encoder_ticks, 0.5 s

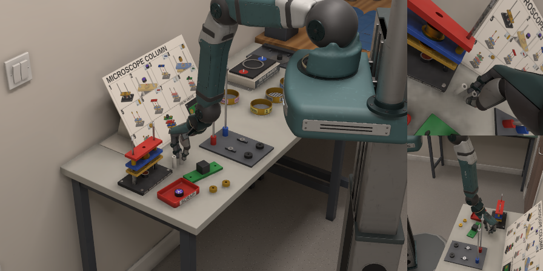R joints 42 93 80 -30 0, 464 -347 35, 0 0 -100, 74 -67 0, 6, tips 15 34 124, 24 54 126, 7 54 126. Torso joints 922. Base. Camera 172 1423 1220, 10 -84 -53, -99 -12 0
2529,3107,2955,1710,2049,6,15,34,124,24,54,126,7,54,126,922,0,0,2048

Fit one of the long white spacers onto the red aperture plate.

2527,3037,3032,1701,2050,0,16,45,121,23,47,124,6,48,123,922,0,0,2048
